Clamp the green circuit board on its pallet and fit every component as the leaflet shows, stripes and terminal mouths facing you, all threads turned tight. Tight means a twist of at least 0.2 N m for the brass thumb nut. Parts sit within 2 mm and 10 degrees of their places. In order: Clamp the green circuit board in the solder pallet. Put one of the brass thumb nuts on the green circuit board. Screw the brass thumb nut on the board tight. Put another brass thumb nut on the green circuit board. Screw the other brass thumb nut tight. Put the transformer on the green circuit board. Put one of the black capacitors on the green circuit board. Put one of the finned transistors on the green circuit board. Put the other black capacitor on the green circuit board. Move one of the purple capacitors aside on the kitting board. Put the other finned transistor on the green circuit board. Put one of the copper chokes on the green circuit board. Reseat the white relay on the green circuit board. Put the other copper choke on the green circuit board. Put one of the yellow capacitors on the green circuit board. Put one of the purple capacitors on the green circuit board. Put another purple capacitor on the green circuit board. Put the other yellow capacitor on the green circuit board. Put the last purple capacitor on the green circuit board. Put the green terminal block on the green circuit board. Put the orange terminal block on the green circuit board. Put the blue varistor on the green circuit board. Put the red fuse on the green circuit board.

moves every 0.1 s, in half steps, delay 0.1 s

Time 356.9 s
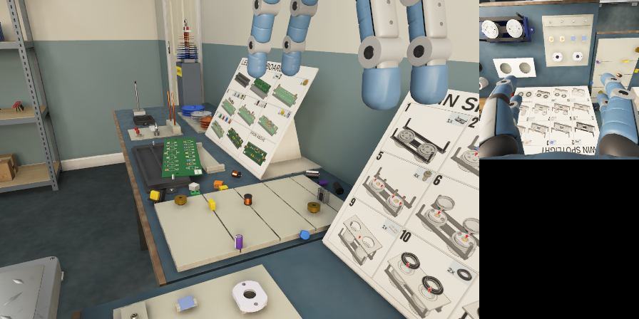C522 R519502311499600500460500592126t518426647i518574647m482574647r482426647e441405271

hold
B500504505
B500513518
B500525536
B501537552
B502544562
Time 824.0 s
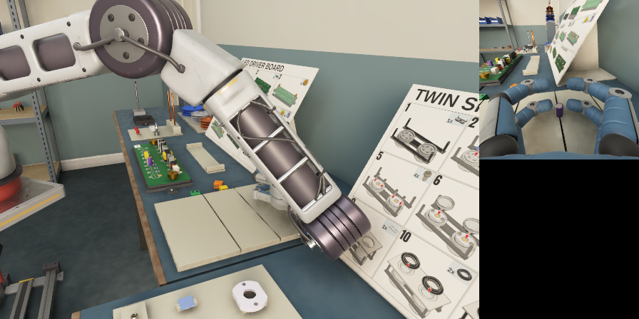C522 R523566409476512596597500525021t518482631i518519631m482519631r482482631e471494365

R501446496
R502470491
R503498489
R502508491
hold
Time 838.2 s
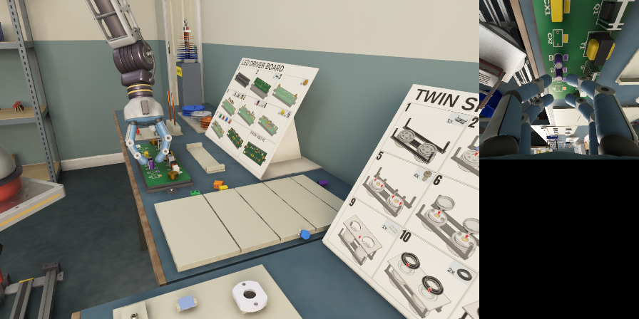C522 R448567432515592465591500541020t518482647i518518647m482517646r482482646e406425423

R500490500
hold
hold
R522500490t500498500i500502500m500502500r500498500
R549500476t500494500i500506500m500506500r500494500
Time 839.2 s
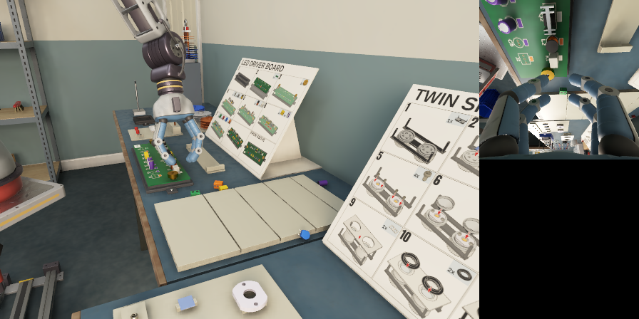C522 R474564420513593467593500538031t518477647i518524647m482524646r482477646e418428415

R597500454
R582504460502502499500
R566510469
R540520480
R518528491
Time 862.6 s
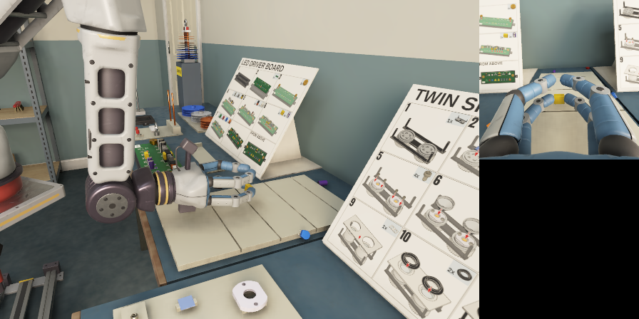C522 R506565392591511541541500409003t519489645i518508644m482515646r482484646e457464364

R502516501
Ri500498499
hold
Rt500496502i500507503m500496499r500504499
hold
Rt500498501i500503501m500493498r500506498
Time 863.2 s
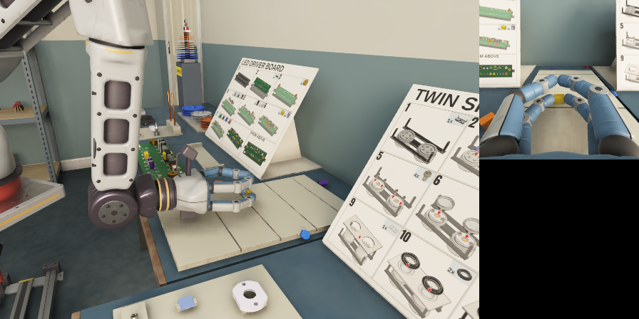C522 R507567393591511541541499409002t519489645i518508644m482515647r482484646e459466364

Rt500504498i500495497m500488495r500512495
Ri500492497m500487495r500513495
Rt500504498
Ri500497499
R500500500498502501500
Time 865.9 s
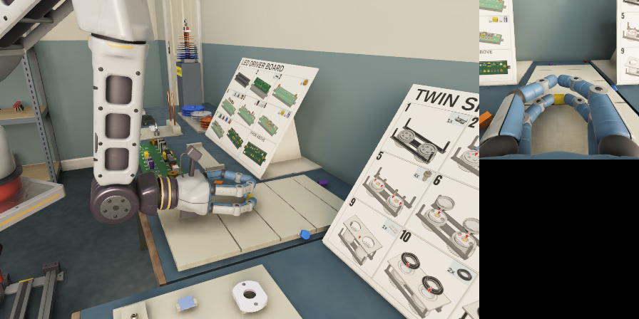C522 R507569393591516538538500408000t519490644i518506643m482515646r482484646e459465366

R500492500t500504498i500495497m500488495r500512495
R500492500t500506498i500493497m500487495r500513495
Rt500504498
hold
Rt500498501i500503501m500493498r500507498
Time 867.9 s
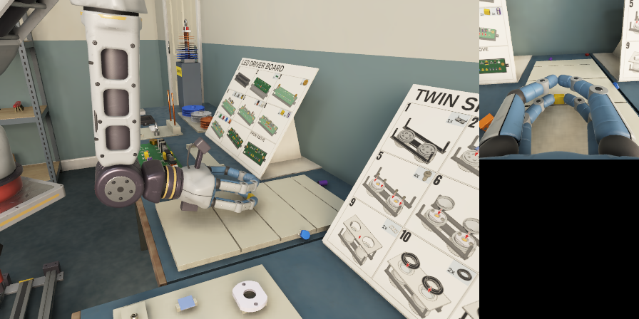C522 R508569393589528537538502408000t519492644i518505643m482515646r482484646e454457369

R499502498t500495502i500506503m500496499r500504499
R500502500t500498501i500503501m500494497r500506498
Rt500502498i500497498m500489495r500512495
R500498500t500505498i500494497m500487495r500513495
hold
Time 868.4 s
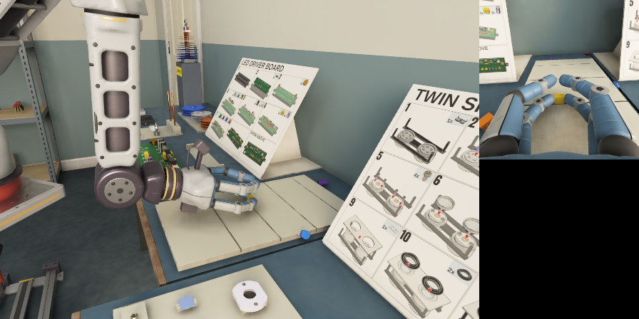C522 R508569393589528537538502408000t519491643i518506643m482515646r482484646e454457369

hold
hold
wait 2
R500498500t500495502i500506503m500496499r500504499
R500494500
R500492500t500497501i500503501m500494498r500506498
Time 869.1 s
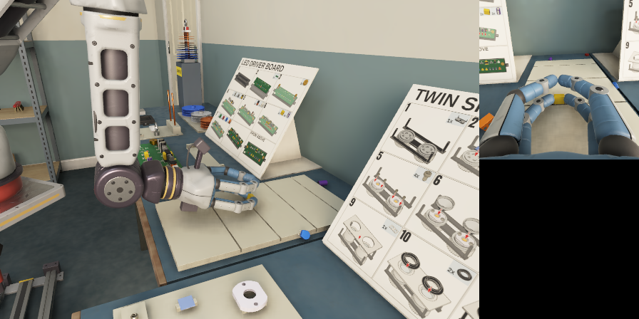C522 R508569393589528537538502408005t519488645i518509645m482515646r482484646e454457369

R500492500t500503499i500495498m500489496r500511496
R500494500t500505498i500493497m500487495r500513495
hold
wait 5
R498502501
R496504499499498498500
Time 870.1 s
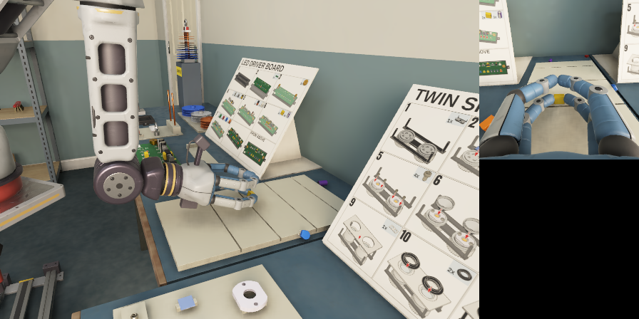C522 R508567393589528537538502408000t519491644i518505643m482515646r482484646e453456369

R493506498
R498506499498500499500
R500506500
R501504502
R500504500
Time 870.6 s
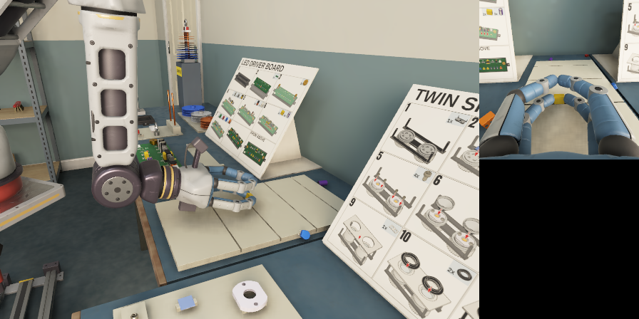C522 R507569393589527537539501408000t519491644i518505643m482515646r482484646e454457368

hold
R500502500
hold
hold
R500500500
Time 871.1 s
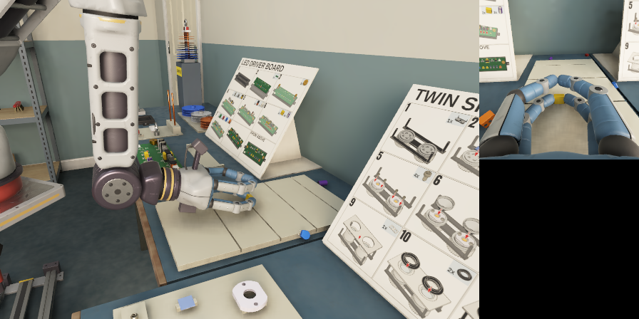C522 R507569393589527537539501408000t519491644i518505643m482515646r482484646e455458368

hold
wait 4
R500498500
R500494500
R500492500
R500492500
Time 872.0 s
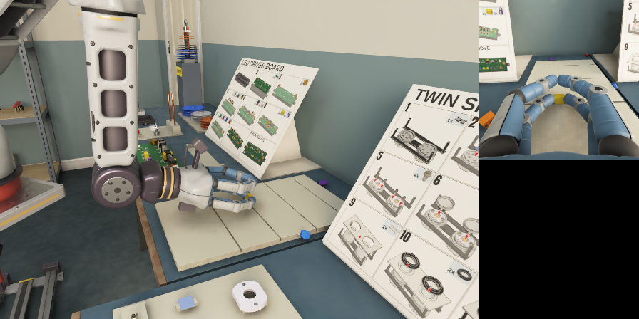C522 R507568393589527537539501408000t519491644i518505643m482515646r482484646e454457368

R500494500
R500496500
R500498500
hold
hold
hold
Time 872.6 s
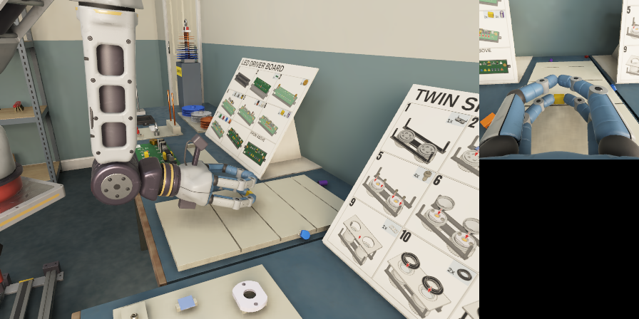C522 R507567393589527537539501408000t519491644i518505643m482515646r482484646e453456369

hold
R502502499
R504506501501500504500
R504506501
R504506501
hold
R502504501
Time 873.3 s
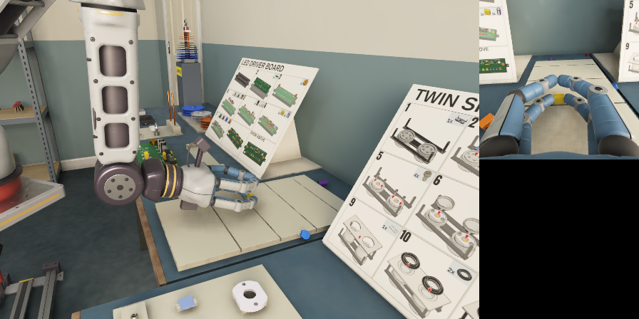C522 R508569393588528538539502408000t519491644i518505643m482515646r482484646e454456369

hold
R500504500
hold
R500502500
hold
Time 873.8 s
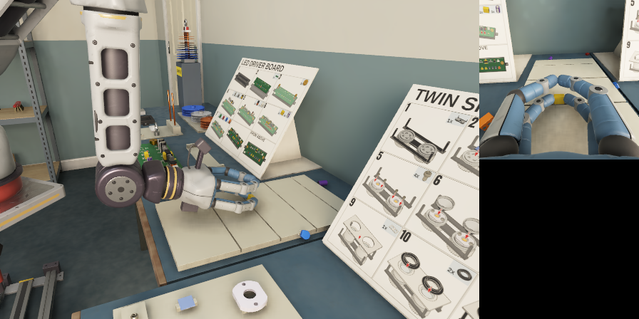C522 R509569393588528538539502408000t519491644i518505643m482515646r482484646e454457369

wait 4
R500502500
hold
R500504500
hold
hold
hold
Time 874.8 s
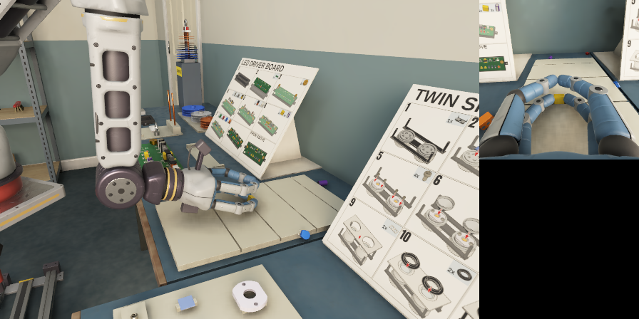C522 R508570393588528538539502408000t519491644i518505643m482515646r482484646e455458369

hold
Rt500500499i500500499m500489496r500511496
Rt500495501i500506502m500496498r500504498
Rt500489503i500514504m500504500r500497500
Rt500489503i500515504m500507501r500494501
Rm500507501
Rm500504500r500496500
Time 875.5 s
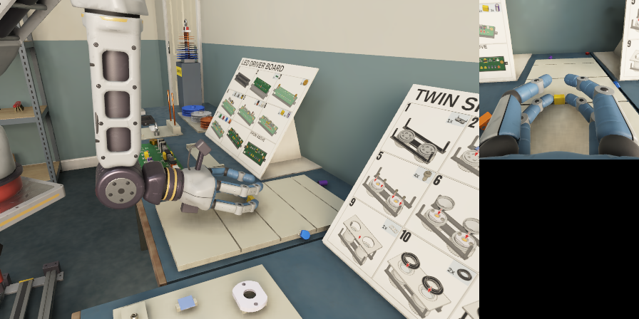C522 R508570393588528537539502408023t519480647i518519647m482520647r482480647e455458369

Rr500499500
Rt500499500
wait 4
R500494500
R500486500
R500476500
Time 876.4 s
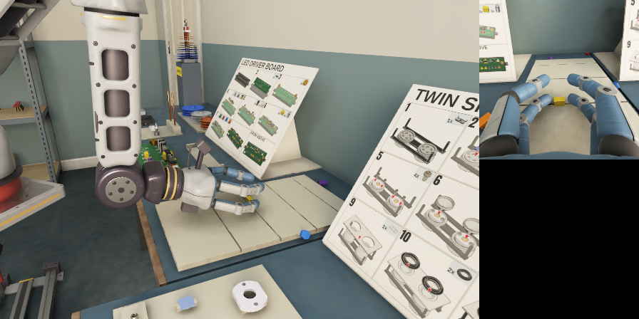C522 R509569393588528537539502408026t519478647i518521647m482522646r482479647e454456369

R500470500
R498478501
hold
R500500500
hold
Rt500502500i500498500m500499500r500502500
R499494498507494502500t500505500i500496500m500495500r500505500
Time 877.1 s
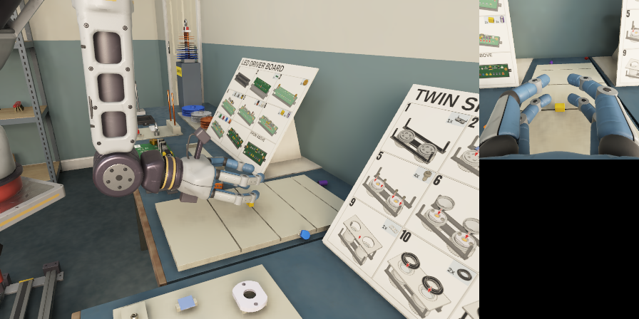C522 R508565393588528537539502408026t519479647i518521647m482522646r482479647e450452370

R499486498514486506500i500496500
R498486494519474509500t500501500m500499500r500502500
R496494495523462514500t500505498i500492497m500494498r500507497
R497496490519452517500t500501500i500499500m500499500r500501500
R497496490510446520500
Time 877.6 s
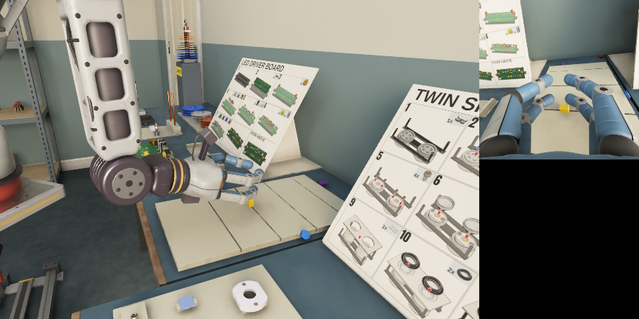C522 R508562393572528564560521423012t519485646i518514645m482515646r482486645e446451359

R499496488496442522500m500501501
R501496487481440522500
R502494487469442521500
R503492489458444520500
R504490493449448519500
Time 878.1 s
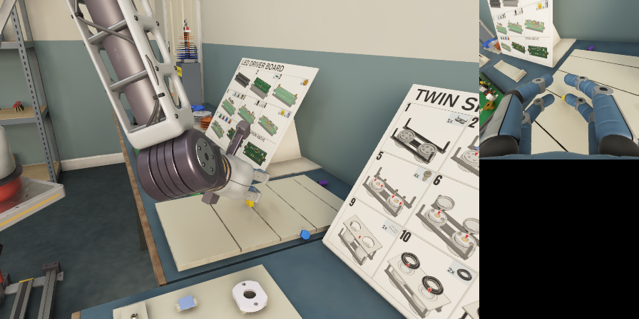C522 R507561390525552581587525457016t519484647i518516647m482517646r482484647e443449359

R505490495442452516500
R506490498440456515500
R506490500437460514500
R507490502434462508500
R505490505433464505500
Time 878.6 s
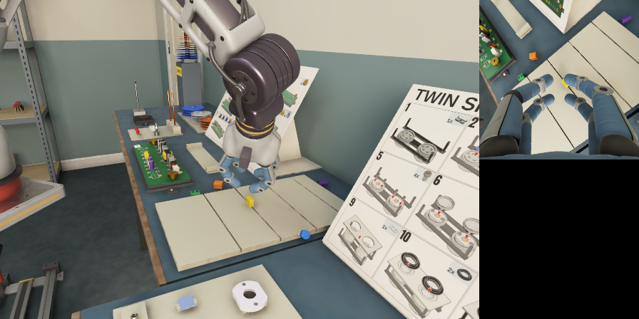C522 R507560388492587549596520480016t519484647i518516647m482517646r482484647e443444371

R504492507432466501500
R503494510430468497500
R501494512431466493500
R499496513434464488500
R496500514437462485500
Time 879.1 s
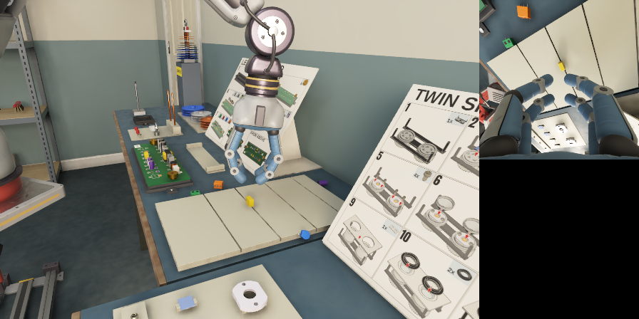C522 R509558388490599487599510501016t519484647i518516647m482517646r482484647e440439391

R496502514441460482500
R495504512449460481500
R494508510460462484500
R493516506471470487500
R495524504483480490500
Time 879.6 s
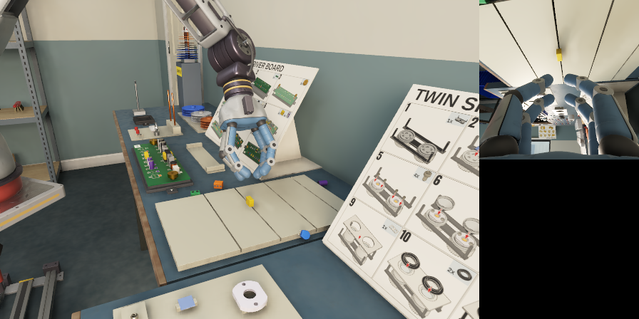C522 R509559390520581446594501535016t519484647i518516647m482517646r482484647e435437407

R498530501490490494500
R500532500
R500522500500498500500
hold
hold
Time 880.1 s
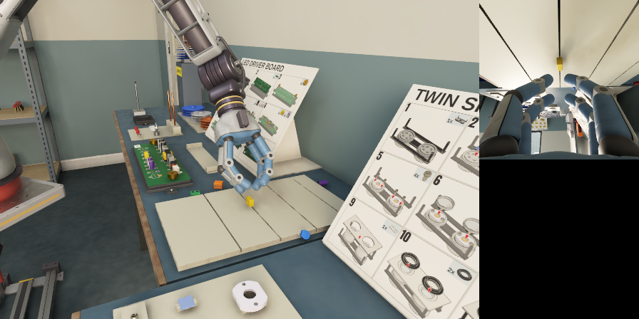C522 R509564390525579444592500540016t519484647i518516647m482517646r482484647e438440409

hold
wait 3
R500510500
R502520499501498502500
R502526499501496502500
R502524499
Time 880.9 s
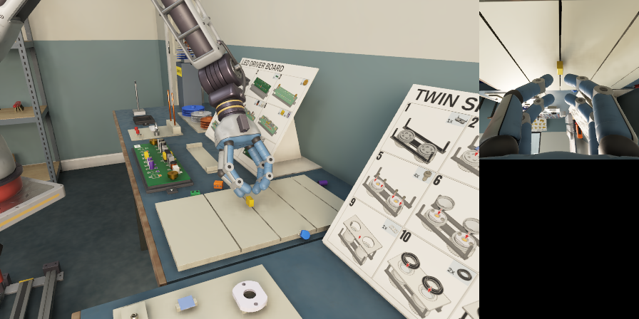C522 R509568390525579444591500541016t519484647i518516647m482517646r482484647e440441410

R500520500
R500514500
R500508500
hold
R500502500
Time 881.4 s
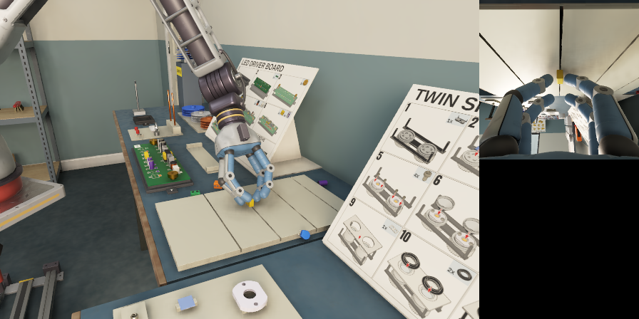C522 R509571390525579444591500542016t519484647i518516647m482517646r482484647e442443410

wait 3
Rt500504500i500496500m500497500r500504500
Rt500505500i500495500m500495500r500505500
Rt500505500i500495500r500505500
Rt500505500i500495500m500495500r500506500
Rt500501500i500499500m500495500r500505500
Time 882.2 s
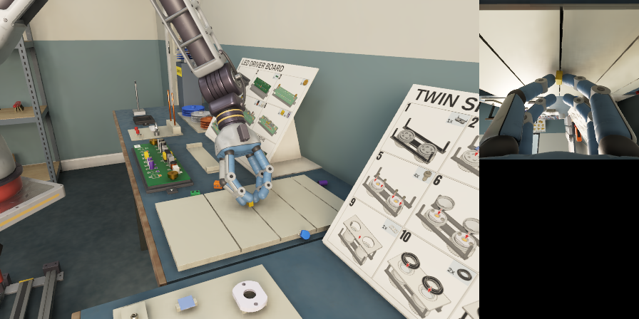C522 R509571390525579444591500542008t519488647i518512647m482513647r482488647e442443410

Rm500495500r500506500
Rm500495500r500505500
Rt500503499i500496498m500499499r500502499
Rt500508497i500488495m500492496r500509495
Rt500514494i500481492m500484492r500516491
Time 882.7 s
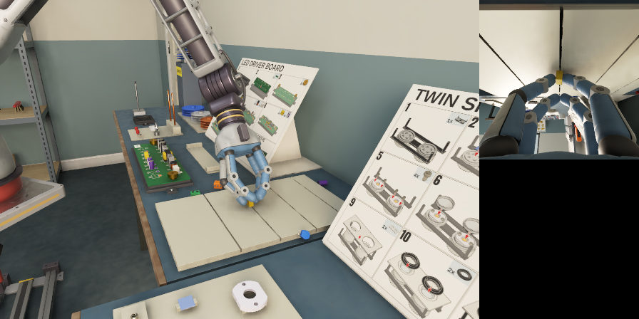C522 R509571390525579444591500542007t519489647i518512647m482508647r482494647e442443410

Rt500516492i500477489m500480489r500520489
hold
R500486500
R500464500
R487444512
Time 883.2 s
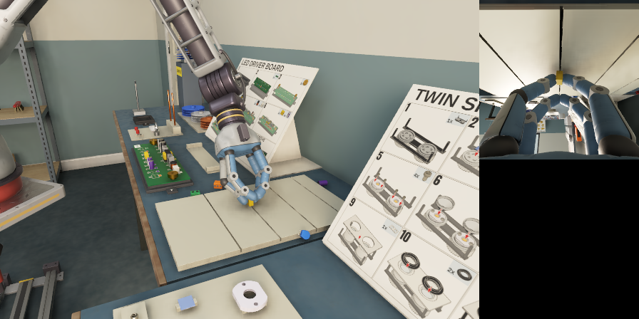C522 R509569390525579444591501542004t519491646i518511647m482506645r482496646e440441410

R466436528
R443448549
R423472566
R409492576500502500500
R407500576
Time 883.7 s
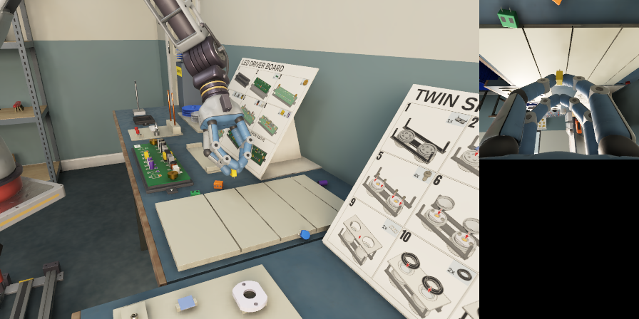C522 R495557402526579444591500542004t519491646i518511647m482506645r482496646e425432415

R408502578
R408502578
R408500578
R408502578501502502500
R408502578
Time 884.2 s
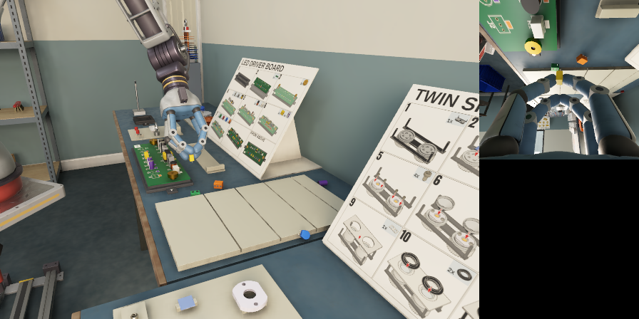C522 R473557420526579444591500541004t519491646i518511647m482506645r482496646e415429423

R408502578
R413502575
R420506569
R433516557
R450528543
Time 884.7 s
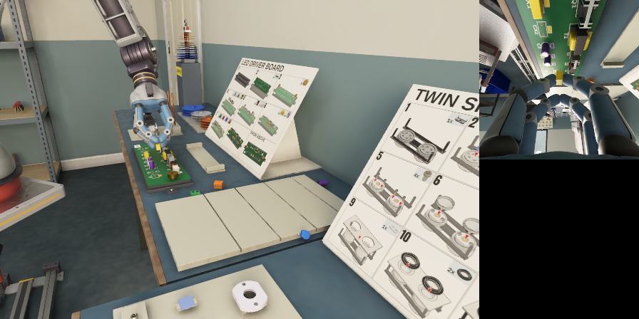C522 R447558441525579444591500541004t519491646i518511647m482506645r482496646e402429436

R470538527500502500500
R487540512
R497530503
hold
hold
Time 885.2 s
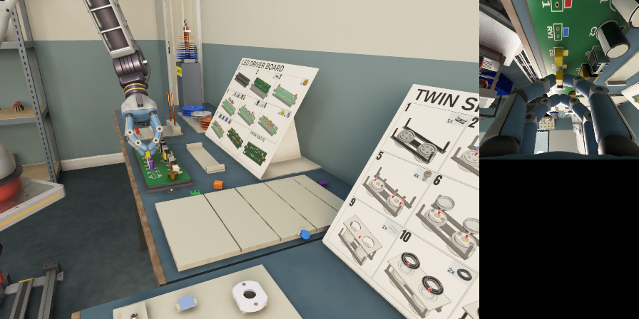C522 R442566445525578443592500540004t519491646i518511647m482506645r482496646e403434443

hold
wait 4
R500502500
R500506500
R500508500
R500506500
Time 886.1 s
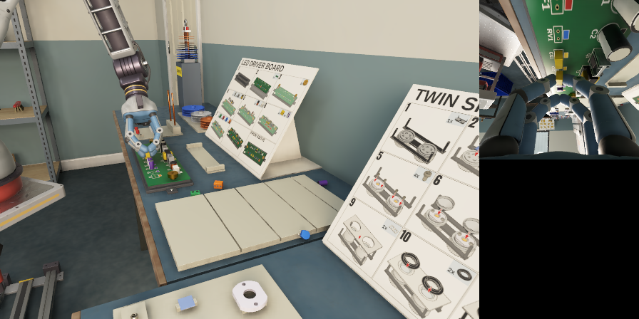C522 R442567445525579443592500540004t519491646i518511647m482506645r482496646e404434443

R500506500
R500506500
R500506500
R502506499
R502506499
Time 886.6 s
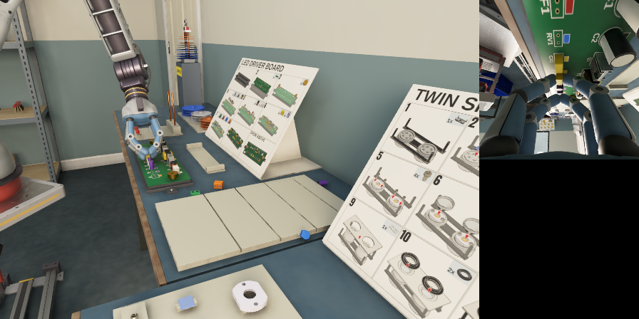C522 R442569445525579443592500540004t519491646i518511647m482506645r482496646e404435444

R500506500
R500506500
hold
R500500500
hold
